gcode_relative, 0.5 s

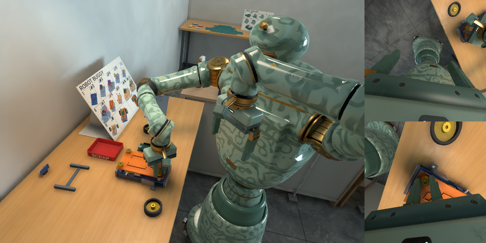R 424 -108 78, 0 0 -100, 100 -4 0, 20. L 333 102 350, 0 0 -100, 0 -100 0, 110. Base. Camera 716 400 728, -49 -66 -57, -84 54 9

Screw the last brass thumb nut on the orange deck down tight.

T1 G91 G1 X-0.3 Y0.0 Z1.0 A0.0 B0.2 C-6.7 S11.6
